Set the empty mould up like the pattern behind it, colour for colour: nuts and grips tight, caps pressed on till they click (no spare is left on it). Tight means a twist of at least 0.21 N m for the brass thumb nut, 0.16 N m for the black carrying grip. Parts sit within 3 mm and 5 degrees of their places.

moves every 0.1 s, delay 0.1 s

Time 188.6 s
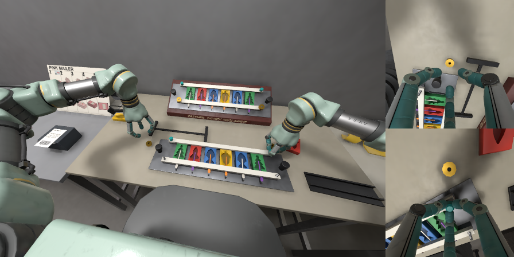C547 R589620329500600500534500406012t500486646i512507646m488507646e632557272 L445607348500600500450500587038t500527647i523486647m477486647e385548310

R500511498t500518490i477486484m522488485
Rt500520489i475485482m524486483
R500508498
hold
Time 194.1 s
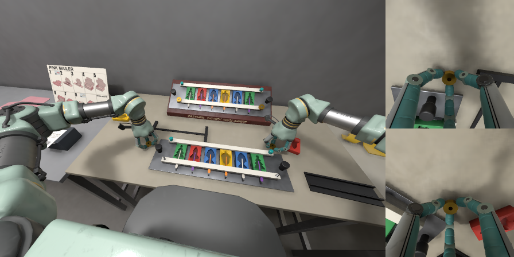C547 R600630342500600501600500500026t500480647i520511647m482510647e628556278 L445630348500600500450500587026t500520647i519489647m482489647e386560310

Rt500508497i492496496m508496496 Lt500493497i494504496m508505496
R499495499t500506498i494497497m506497497 L500495499i494503497
R499487499 L500487499t500494498
R500474498500499500500i494497497m506496497 L500474498m507505497
R500460497500498500500 L501460498501498500500
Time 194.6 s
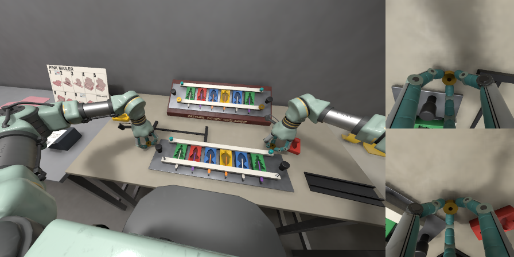C547 R600629342500600500600500500024t500481647i519511647m483510647e628555278 L445629348500600500450500587025t500519647i519489647m483489647e386560310

R497451491500489500500 L507450491500489500500
R492447479500474500500t500506498 L518447480500474500500i493504497m508505497
R488456468500458500500i493496497m507495497 L529455468500459500500t500493497i493505496m509506496e511485511
R485471459500447500500t500507497i492495496m508495496 L538471460500448500500t500492497i492505496
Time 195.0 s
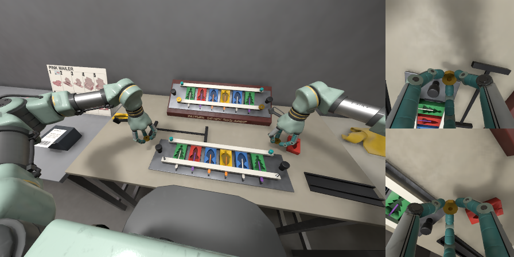C547 R599615340500600501599500511024t500481647i519511646m482510646e629547276 L447615346500600500442500581024t500519647i518489647m483489647e386554310

R484486455499442500500 L542486456500442500500
R483495454499440500500 L543495454499439500500
R483498454499439500500 L541502457499442500500m509507496
R482499454500438500500 L536508462499448499500
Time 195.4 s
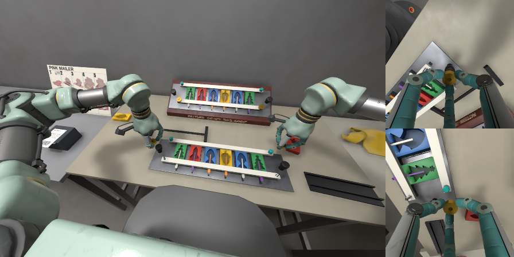C547 R594608327500600501575500566024t500482647i518511646m482510646e633542269 L460608333500600501406500534024t500519647i518489646m483489647e392554316

R482499454500438500500 L527510471500461499500
R482499454500438500500 L515507482500476499500
R483502456499442500500
R485507461499449500500 L501500497
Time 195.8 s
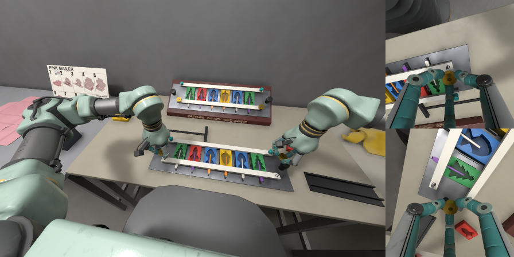C547 R588609313500600501515499599024t500482647i518511646m482510646e636540262 L469611323500600501401500486024t500519647i518489646m483490647e400562320

R489509471499462500500
R493507483500478500500
R497503492500490500500
hold
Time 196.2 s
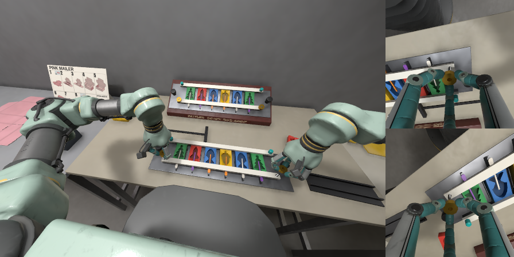C547 R584611302500600500468500595024t500482647i518511646m482510646e638540258 L470611322500600500402500482024t500519647i518489646m483490647e401562321

hold
hold
R500500499t500508496i490495496m511493495 L499501498t500491496i491506496m511508494
R500502499500501500500t500513494i485491492m516490491 L499503498500501500500t500486493i485509492m517511490
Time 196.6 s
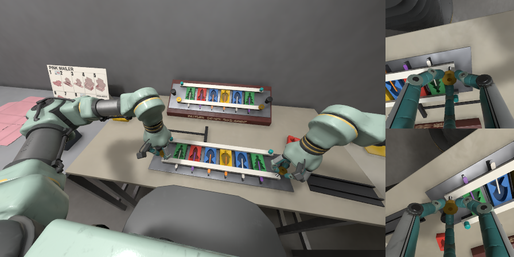C547 R584612302500600500465500594024t500482646i518511646m482510646e638540258 L470611322500600500402500482024t500519647i518489646m483490647e400562321

R500506499500503500500t500515493i482490491m519489489 L499506498500503500500t500484492i483511491m519512489
R500508499500507500500m519488489 L499508499500507500500m519513489
R500508499500513500500 L499508499500513500500i482511490
R499506499500521500500 L500506499500520500500
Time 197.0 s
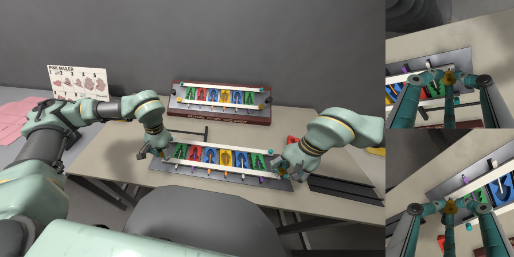C547 R584614302500600500469500595023t500482646i518510646m482510646e638541258 L470614322500600500401500487023t500518646i518490646m484490647e400563320

R499504499500531500500 L500505499500531500500
R499503499500540500500 L500504499500540500500
R499504499500546500500 L500504499500546500500
R499504499500549500500 L500504499500549500500
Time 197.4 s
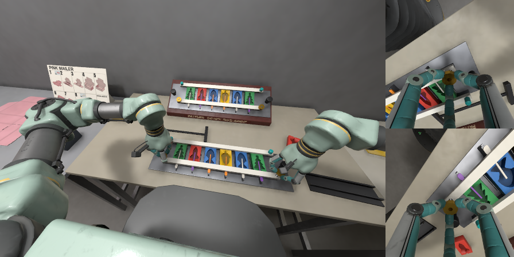C547 R584616302500600500504500600023t500482646i518510646m482509646e638544259 L470616322500600500402500521023t500518646i518490646m484490647e400562320

R498504500500550500500 L500504499500550500500
R499504500500550500500 L500506499500550500500
R499504500500550500500 L500507499500550500500
R499504500500550500500 L500507499500550500500
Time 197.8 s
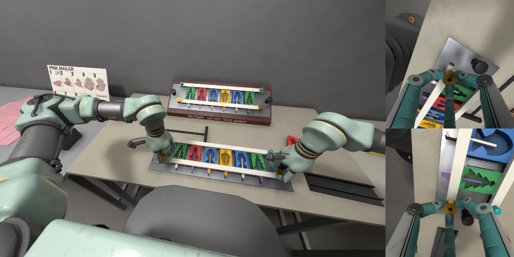C547 R584618302500600500556500583023t500482646i518510646m482509646e638547259 L470617322500600500428500570023t500519646i517490646m484490647e400559321

R499504500500550500500 L500504498500550500500i484511491
R499504499501551500500 L500503498501551500500
R499502500501558500500 L499502498500558500500e503483502
R499500500500566500500 L500501498500566500500
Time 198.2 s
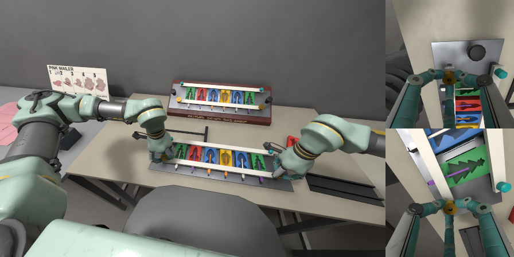C547 R584619302500600500592500540022t500482646i518510646m482509646e639551259 L470619322500600500477500597023t500519646i518490646m484490646e400556321

R500500501500573500500 L500500498500573500500
R500500501500576500500 L500500498500576500500
R500500501500577500500e499511501 L499500498500577500500
R500500500500577500500 L499500498500577500500
